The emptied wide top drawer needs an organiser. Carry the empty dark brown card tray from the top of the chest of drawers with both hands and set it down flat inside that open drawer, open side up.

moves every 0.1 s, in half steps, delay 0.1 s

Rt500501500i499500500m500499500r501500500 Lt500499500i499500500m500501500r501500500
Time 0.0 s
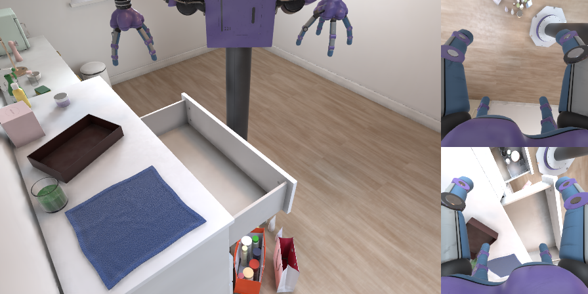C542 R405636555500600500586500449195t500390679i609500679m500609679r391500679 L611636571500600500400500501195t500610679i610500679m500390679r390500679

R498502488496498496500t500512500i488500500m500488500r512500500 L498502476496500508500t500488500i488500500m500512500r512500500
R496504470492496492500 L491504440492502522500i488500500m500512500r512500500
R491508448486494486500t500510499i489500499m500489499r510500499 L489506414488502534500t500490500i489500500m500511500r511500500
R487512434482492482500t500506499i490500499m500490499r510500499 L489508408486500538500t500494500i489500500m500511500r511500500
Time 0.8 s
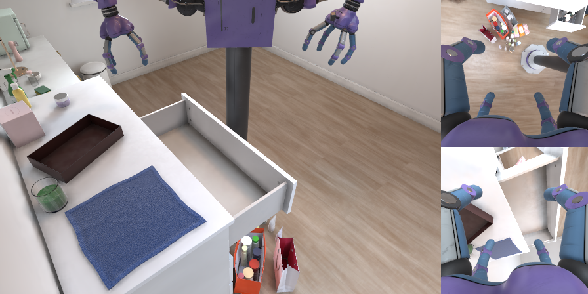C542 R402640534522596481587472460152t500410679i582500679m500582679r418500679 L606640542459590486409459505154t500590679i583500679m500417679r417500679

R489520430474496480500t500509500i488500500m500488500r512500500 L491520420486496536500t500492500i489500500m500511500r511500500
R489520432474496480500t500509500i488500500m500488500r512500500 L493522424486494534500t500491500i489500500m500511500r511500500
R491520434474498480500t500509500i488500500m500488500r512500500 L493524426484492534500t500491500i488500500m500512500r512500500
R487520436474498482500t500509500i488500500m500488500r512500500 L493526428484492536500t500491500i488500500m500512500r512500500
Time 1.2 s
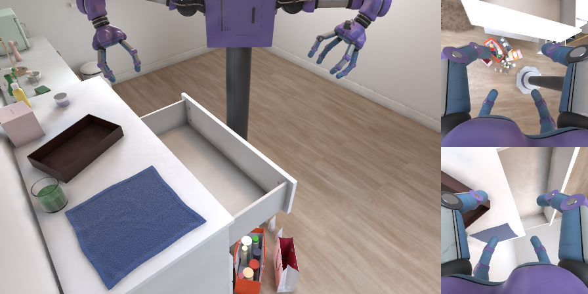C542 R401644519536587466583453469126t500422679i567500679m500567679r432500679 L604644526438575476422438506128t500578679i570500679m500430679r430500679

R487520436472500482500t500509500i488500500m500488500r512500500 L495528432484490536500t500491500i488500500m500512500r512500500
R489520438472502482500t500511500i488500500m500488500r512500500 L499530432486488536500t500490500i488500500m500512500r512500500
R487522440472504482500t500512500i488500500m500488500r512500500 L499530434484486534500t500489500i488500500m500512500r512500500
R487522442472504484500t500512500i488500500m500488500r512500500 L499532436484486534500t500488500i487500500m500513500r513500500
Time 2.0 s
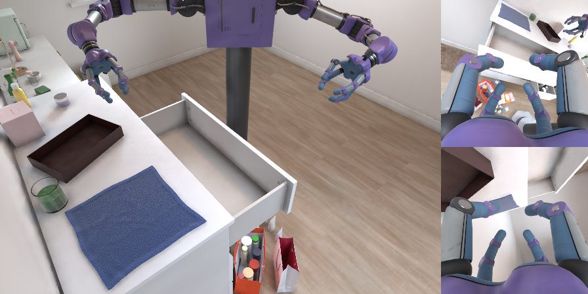C542 R396651495551556435567427490069t500451679i540500679m500540679r460500679 L603655499418530451460409511070t500549679i541500679m500459679r459500679

R487514458472512486500i499500500m500499500r501500500 L501532448486478532500t500497499i497500499m500503499r503500499
R485512460472514488500t500506498i487500496m500487496r513500496 L499528448486478532500t500493497i485500495m500515495r515500495
R488510464474516488500t500504500i499500500m500499500r501500500 L501528450488478532500t500494500i499500500m500501500r501500500
R490510468474518488500t500508498i489500496m500489496r511500496 L499528450488476530500t500491498i489500496m500511496r511500496
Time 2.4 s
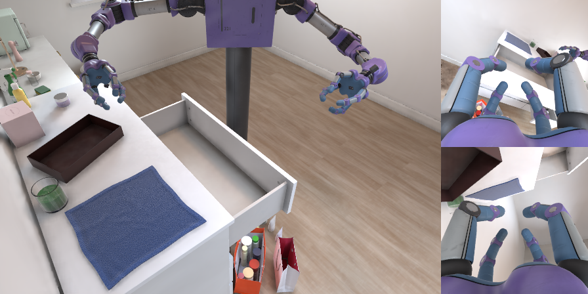C542 R393653487549538421560420499053t500461678i533500677m500533677r467500677 L604661488422506437480403516052t500540678i532500677m500468677r468500677

R490508470474520488500t500501501i505500502m500505502r495500502 L497526452490474530500t500482493i478500489m500522489r522500489
R490506472476520490500t500499501 L497524452490474530500t500501501i505500502m500495502r495500502
R490502474476520490500 L495522452492474530500
R490500478478522488500 L493522450492472528500
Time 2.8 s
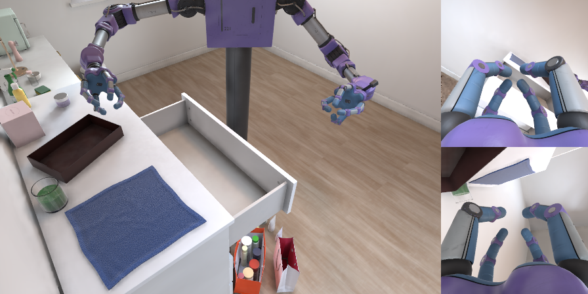C542 R390654481539519410554416506055t500463679i537500679m500537679r463500679 L604665477436485425499402520046t500535678i531500677m500469677r469500677

R490500480480524488500r499500500 L491520450494472528500i507500502m500493502
R490502482482526490500 L489518450496472528500
R488500484484526490500 L485518450498472530500
R488500486488528488500 L483518448500470530500
